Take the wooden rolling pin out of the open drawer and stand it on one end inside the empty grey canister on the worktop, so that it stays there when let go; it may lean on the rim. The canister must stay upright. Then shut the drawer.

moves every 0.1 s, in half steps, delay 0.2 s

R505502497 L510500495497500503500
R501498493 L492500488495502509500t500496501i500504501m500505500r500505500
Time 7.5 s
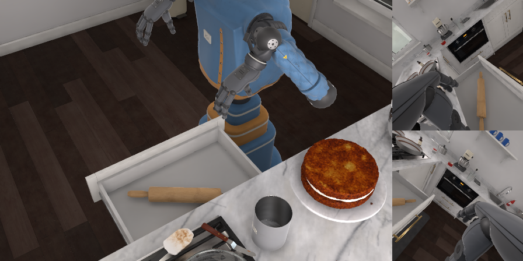C547 R462711566499600500415499448096t517487622i529606623m506607625r482607621e448672637 L526719486506600505583492556096t517513622i529394623m506393625r482393621e600731492

L485524490499494507500
L475550486503486508500i500504501m500505500r500505500
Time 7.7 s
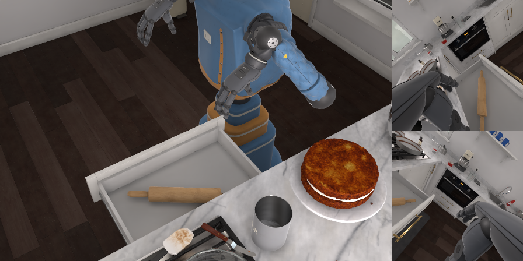C547 R462711565499600500415499448096t517487622i529606623m506607625r482607621e448672637 L524717485504600503583495556096t517512622i529395624m506394625r482394621e601728492

R501498496 L465566480504478511500t500495501m500501500r500503500
L460580476502472513500t500497501i500502500m500502500
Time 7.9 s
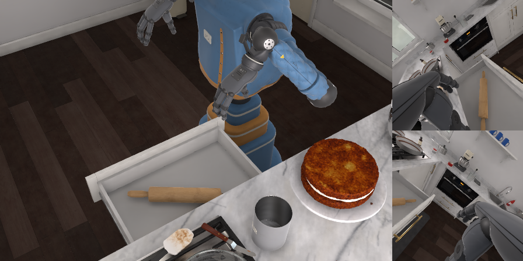C547 R462711565499600500415499448096t517487622i529606623m506607625r482607621e448672637 L521721484503600503579496561095t517509623i529398624m506398625r482398621e601728492

L459586474502468513500i500502500m500502500e529378512
L464590474501466514500e514362512
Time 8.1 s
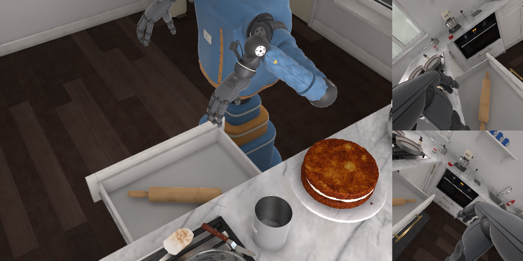C547 R462711565499600500415499448096t517487622i529606623m506607625r482607621e448672637 L515728481501600503572497570091t517507623i529399625m506398625r483400621e602727492

L458594472499462513500
L464586471497462513500e466320505
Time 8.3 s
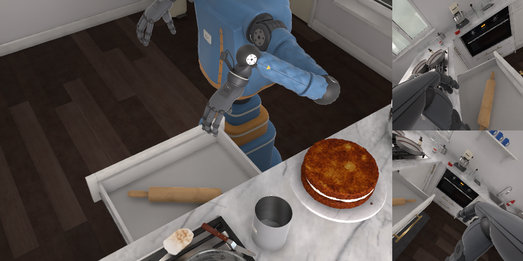C547 R462711565499600500415499448096t517487622i529606623m506607625r482607621e448672637 L510737479497600504562499578090t517506624i528400625m506400625r483400621e605723493

L467582471495462512500
L466590475497464513500
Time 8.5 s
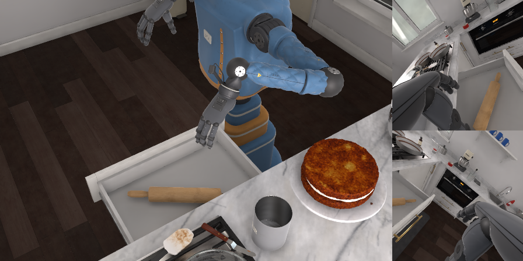C547 R462711565499600500415499448096t517487622i529606623m506607625r482607621e448672637 L505745477494600503554500584089t517506624i528400625m506400625r483400621e605718493

L465596480495466514500
L467600480495468514500
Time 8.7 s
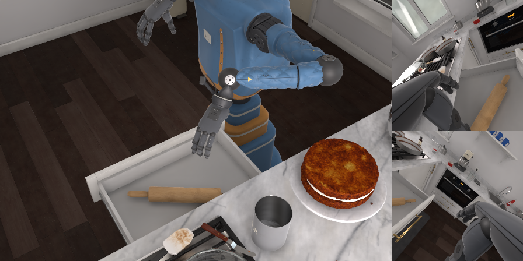C547 R462711566499600500415499448096t517487622i529606623m506607625r482607621e448672637 L500757474489599500539504592089t517506624i528400625m506400625r483400621e598702493

L467600480495468514500
L469596481497470513500
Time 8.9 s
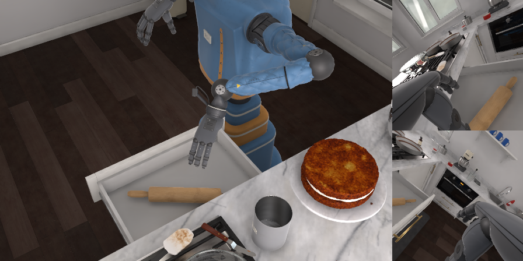C547 R462711565499600500415499448096t517487622i529606623m506607625r482607621e448672637 L497765473486599498530506595089t517506624i528400625m506400625r483400621e594700492

L470592482497474513500
L476578485496480510500
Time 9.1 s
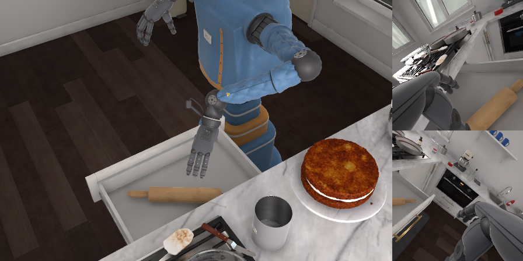C547 R462711565499600500415499448096t517487622i529606623m506607625r482607621e448672637 L493776471482598495518509598089t517506624i528400625m506400625r483400621e584698489

L484560488496486507500
L489536491499492504500
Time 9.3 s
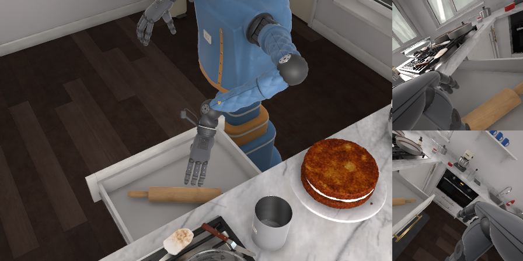C547 R462711565499600500415499448096t517487622i529606623m506607625r482607621e448672637 L490788469479597492508510599089t517506624i528400625m506400625r483400621e570702487

L495516493
hold
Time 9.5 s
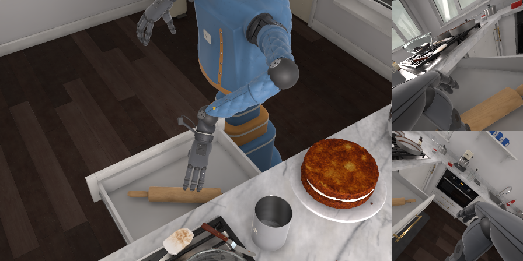C547 R462711565499600500415499448096t517487622i529606623m506607625r482607621e448672637 L489792469478597490505511599089t517506624i528400625m506400625r483400621e567703487

hold
hold
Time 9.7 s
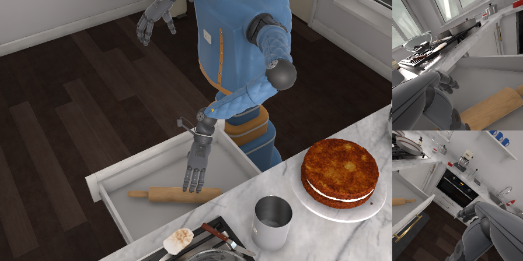C547 R462711566499600500415499448096t517487622i529606623m506607625r482607621e448672637 L488792468477597490504511599089t517506624i528400625m506400625r483400621e566704486

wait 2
L501502493
hold
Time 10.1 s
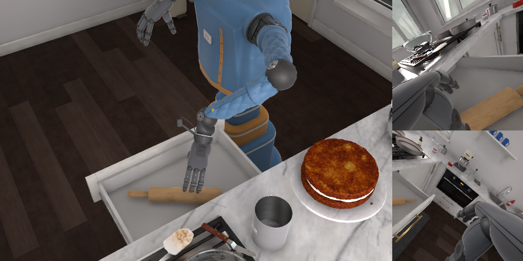C547 R462711565499600500415499448096t517487622i529606623m506607625r482607621e448672637 L488792468477597490504511599089t517506624i528400625m506400625r483400621e566704486

hold
L501504496
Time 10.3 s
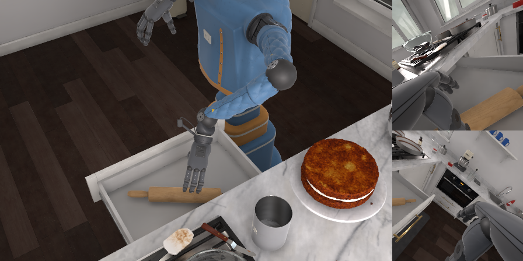C547 R462711565499600500415499448096t517487622i529606623m506607625r482607621e448672637 L488792468477597490504511599089t517506624i528400625m506400625r483400621e566704486

hold
hold
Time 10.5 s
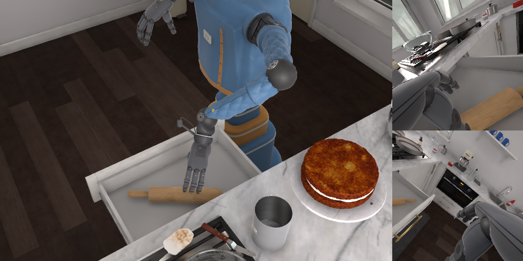C547 R462711565499600500415499448096t517487622i529606623m506607625r482607621e448672637 L488792468477597490504511599089t517506624i528400625m506400625r483400621e566704486

R501506496e453520560 L500510497e462492504
R500522494e447540555 L500524497e465512501
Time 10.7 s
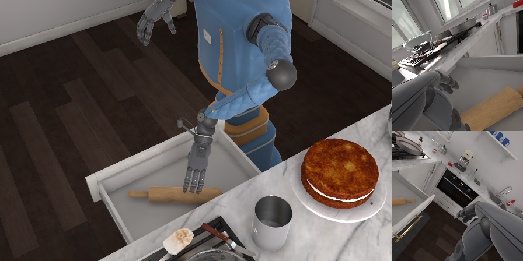C547 R462711565499600500415499448096t517487622i529606623m506607625r482607621e448672637 L488793468477597490504511599089t517506624i528400625m506400625r483400621e566704486

R498540493e443558551 L498542496e466530497
R498550493e439566548 L498554496e464538495
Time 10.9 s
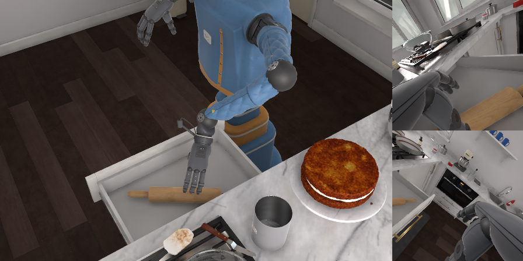C547 R462713565499600500415499448096t517487622i529606623m506607625r482607621e447675636 L489795468477597490504511599089t517506624i528400625m506400625r483400621e566707486

R500550494e442562548 L500554497e461534496
R501544496e445556551 L500546497e461530496
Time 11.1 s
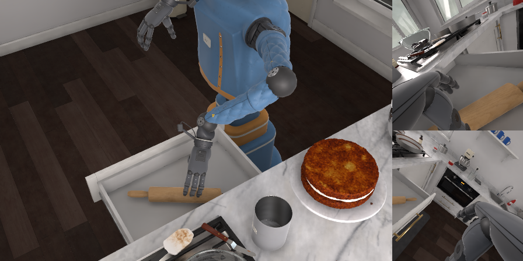C547 R462718565499600500415499448096t517487622i529606623m506607625r482607621e446678635 L488799468478597490504511599089t517506624i528400625m506400625r483400621e566710485

R503538497e447554549 L500542497e464528495
R504534495e449552549 L500538497e464524495
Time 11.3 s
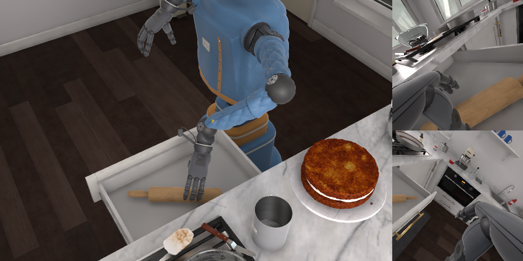C547 R461724565499600500415499448096t517487622i529606623m506607625r482607621e443687633 L488806468477597490504511599089t517506624i528400625m506400625r483400621e566719484

R504536495e448552547 L500538497e467526495
R504530498e449548549 L503532497e470522495
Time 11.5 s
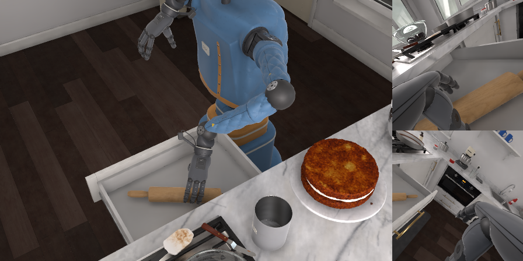C547 R462727565499600500415499448096t517487622i529606623m506607625r482607621e442689633 L488809468477597490504511599089t517506624i528400625m506400625r483400621e566721484

R505514497e454538550 L501518498e471512496
R505502497e458524551 L501504498
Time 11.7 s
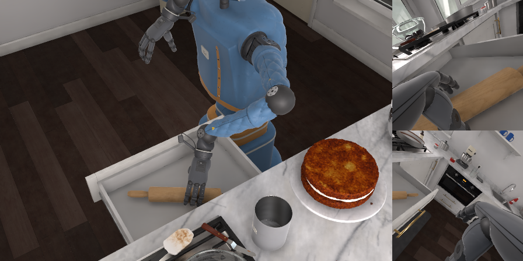C547 R462732565499600500415499448096t517487622i529606623m506607625r482607621e440696631 L488814468477597490504511599089t517506624i528400625m506400625r483400621e567728482

hold
R503498497
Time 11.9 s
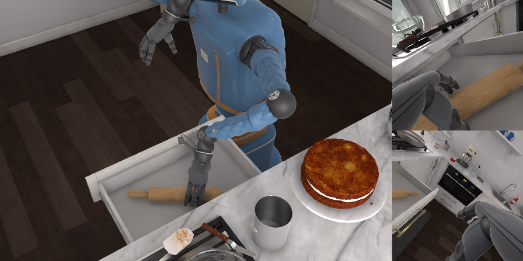C547 R462733565499600500415499448096t517487622i529606623m506607625r482607621e440698631 L488814468477597490504511599089t517506624i528400625m506400625r483400621e568730482

hold
Li500501500m500501500
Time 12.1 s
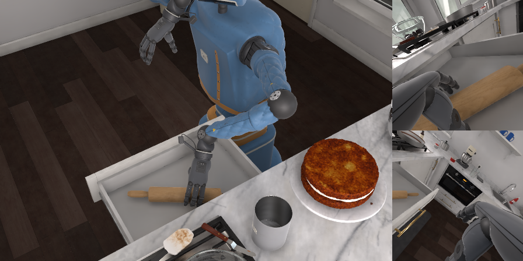C547 R462732566499600500415499448096t517487622i529606623m506607625r482607621e440698631 L489813468477597490504511599089t517506624i528400625m506400625r483400621e569730482

L492506493501498498500t500496500i499506500m500505500r500505500
L481508489505498497500
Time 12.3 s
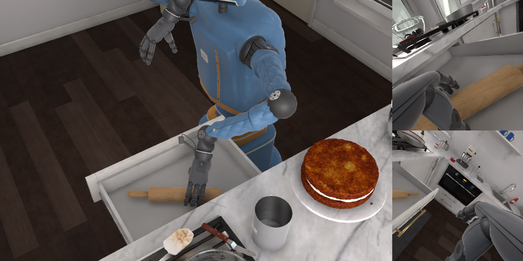C547 R462732565499600500415499448096t517487622i529606623m506607625r482607621e440698631 L488814468477597490504511599089t517506624i528401625m506400625r483400621e569730482

L474510488508500494500i500505500m500505500r500505500
L475510489508500494500t500497499m500503500r500503500
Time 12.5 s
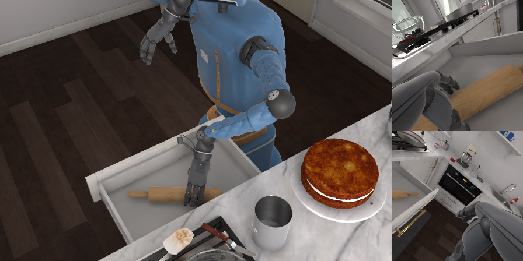C547 R462732565499600500415499448096t517487622i529606623m506607625r482607621e440698631 L487814467478597491503510599084t517504624i528404625m506403624r483402621e568730482

L484508491507498495500t500499500i500502500m500501500
Lt500492501i500505501m500503500
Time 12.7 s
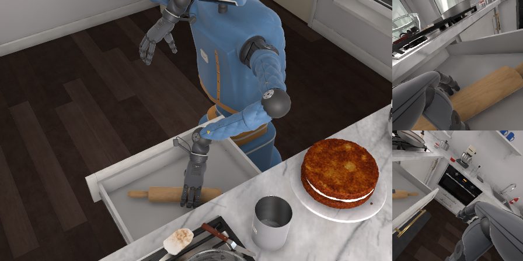C547 R462732565499600500415499448096t517487622i529606623m506607625r482607621e440698631 L484815466481598494504507600079t517502624i528407625m506405624r483405621e564729482

L498502496500500500500t499498500i500501500m500501500r500501500
L500502497t499501500
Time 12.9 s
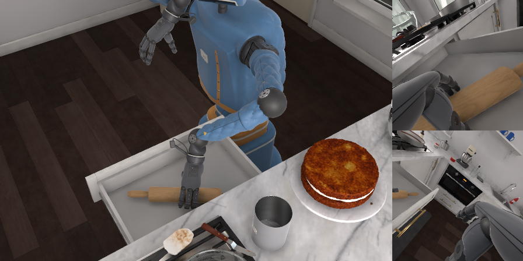C547 R462732565499600500415499448096t517487622i529606623m506607625r482607621e440698631 L483816466482598496503505600077t517501624i528408625m506406624r483406621e561728482

Lt500499499i500503499m500505500r500505500
hold
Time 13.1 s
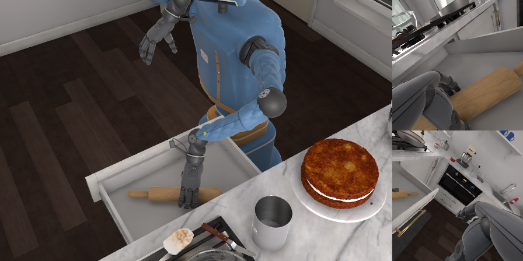C547 R462732565499600500415499448096t517487622i529606623m506607625r482607621e440698631 L483815466482598495503505600072t517497624i528410625m506407624r483406621e560728482

Li500505500m500505500r500505500
Lt500496500i499506500m500505500r500505500
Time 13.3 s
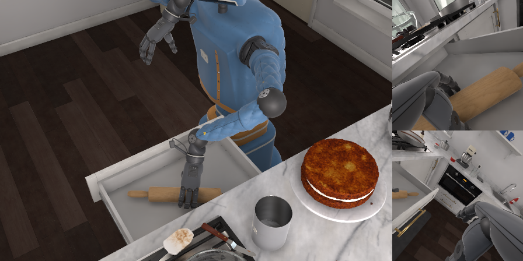C547 R462732565499600500415499448096t517487622i529606623m506607625r482607621e440698631 L483816466482598495503505600069t517497624i527412624m506411625r484410621e560728482

Lt500495500i499506500m500505500r500505500
Lt500495500i499506500m500505500r500505500
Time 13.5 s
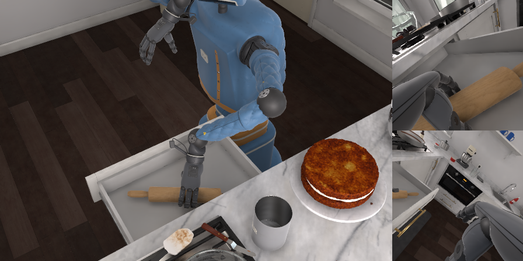C547 R462732565499600500415499448096t517487622i529606623m506607625r482607621e440698631 L483816466482598495503505600066t517496623i527413624m506412625r484412621e560728482

Lt500495500i500505500m500505500r500505500
Lt500495500i500505500m500505500r500505500
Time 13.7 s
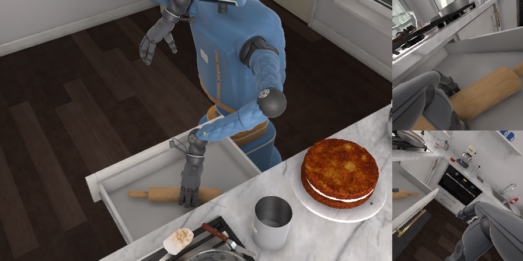C547 R462732565499600500415499448096t517487622i529606623m506607625r482607621e440698631 L483816466482598495503505600058t517492624i527418624m506416625r484416621e560728482

Lt500495500i500505500m500505500r500505500
Lt500501500i500499500m500505500r500505500
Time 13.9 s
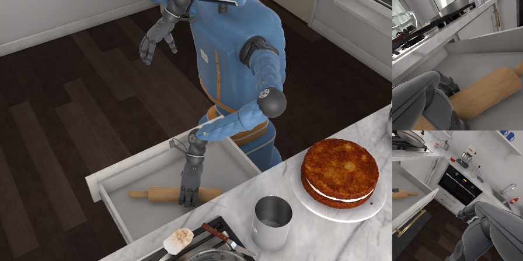C547 R462732565499600500415499448096t517487622i529606623m506607625r482607621e440698631 L483816466482598495503505600054t517490624i527421625m506419625r484419621e560728482

Lt500498500i500501500m500501500r501506500
Lt500486499i499507499m500503499r500502500
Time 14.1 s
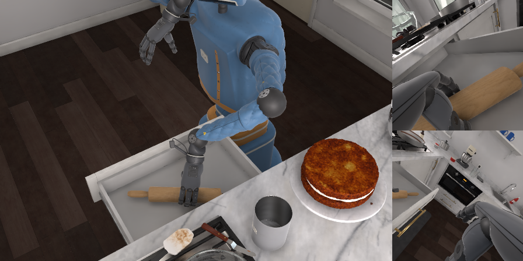C547 R462732565499600500415499448096t517487622i529606623m506607625r482607621e440698631 L483816466482598495503505600052t517490624i526421625m506421625r484420621e560728482

Lt501473496i499514498m500505498r500503500
Lt502467494i499516497m500508498r500504499
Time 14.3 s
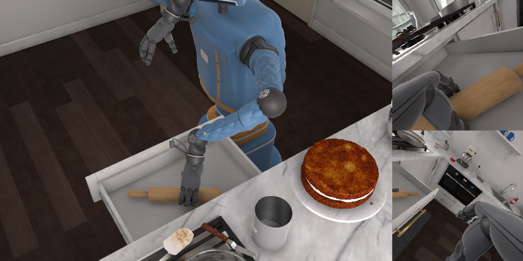C547 R462732565499600500415499448096t517487622i529606623m506607625r482607621e440698631 L483816466482598495503505600051t517489624i526422624m506421624r485421621e560728482

Lt502469494i499516497
Lt503468493i499518497m500510498
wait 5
L501504498
hold
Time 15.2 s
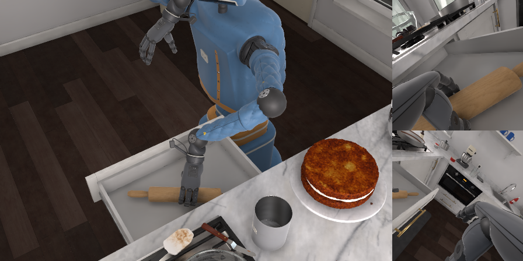C547 R462732565499600500415499448096t517487622i529606623m506607625r482607621e440698631 L483816466482598495503505600049t517488624i526422625m506422624r485421621e560728482

hold
L498484499501500496500
L497462500501500490500
L493440502499500489500
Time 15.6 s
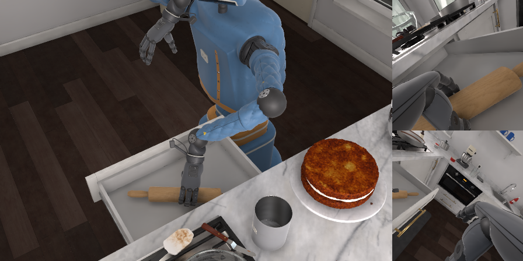C547 R462732565499600500415499448096t517487622i529606623m506607625r482607621e440698631 L483815466483598496503505600049t517488624i526422625m506421624r485421621e560728482

L495428503499500486500
L494420500500500482500
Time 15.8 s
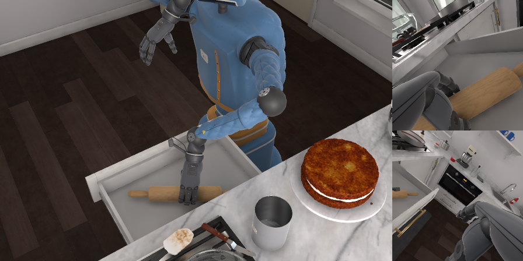C547 R462732565499600500415499448096t517487622i529606623m506607625r482607621e440698631 L483812466486599496504505600049t517488624i526422625m506422624r485421621e560726483

L496418499500500479500
L497418497498500477500
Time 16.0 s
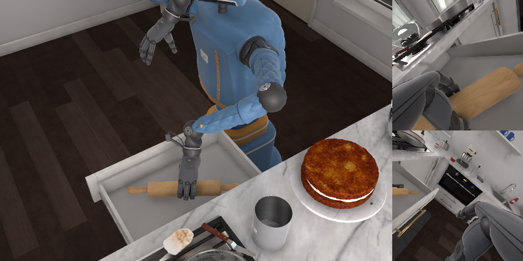C547 R462732565499600500415499448096t517487622i529606623m506607625r482607621e440698631 L483805467491600495504505600049t517488624i526422625m506422624r485421621e560722484

L500416494498500477500
L504416490497500476500
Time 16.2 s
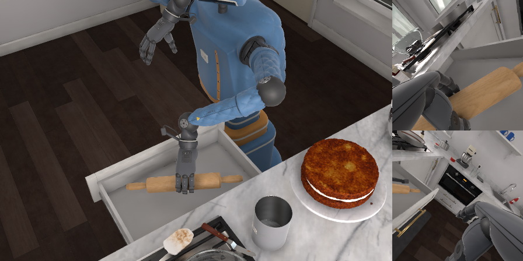C547 R462732565499600500415499448096t517487622i529606623m506607625r482607621e440698631 L482794467502600495504505600049t517488624i526422625m506422624r485421621e558715486

L509418484497502476500
L521420479493504475500
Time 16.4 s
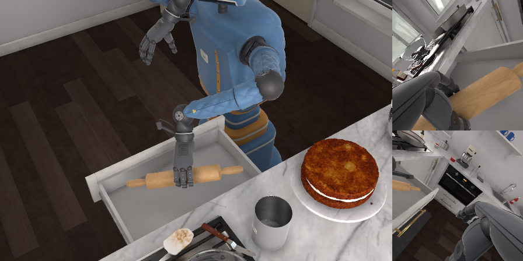C547 R462732565499600500415499448096t517487622i529606623m506607625r482607621e440698631 L483785467510599494505505600049t517488624i526422625m506422624r485421621e556710488

L534418474488504474500
L542414470485504471500
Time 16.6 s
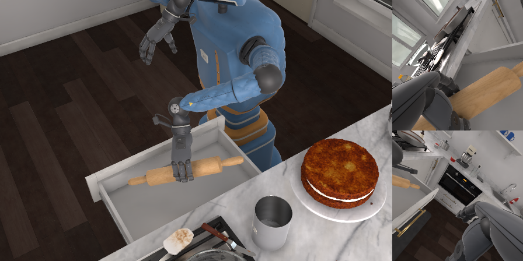C547 R462732565499600500415499448096t517487622i529606623m506607625r482607621e440698631 L484776465519598492506507600049t517488624i526422625m506422624r485421621e556706490

L547410467482506471500
L550410467481506473500
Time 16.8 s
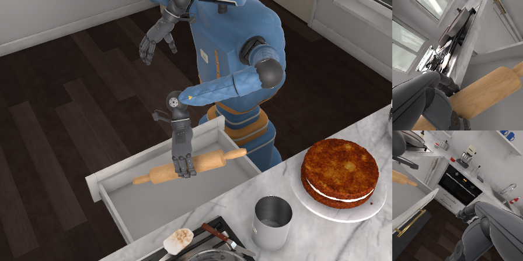C547 R462732565499600500415499448096t517487622i529606623m506607625r482607621e440698631 L487770463527596489508510599049t517488624i526422625m506422624r485422621e557704491

L552410468481506473500
L553410467481508470500e488450535
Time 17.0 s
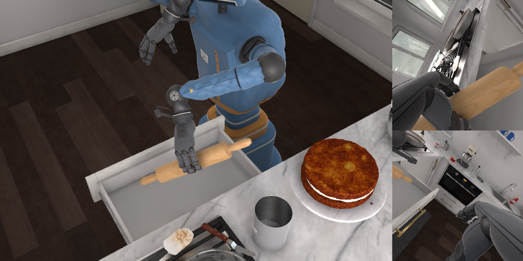C547 R462732565499600500415499448096t517487622i529606623m506607625r482607621e440698631 L494758459539590480513516598049t517488624i526422625m506422624r485422621e560699494

L553410467481508470500e490450536
L556414466482506471500
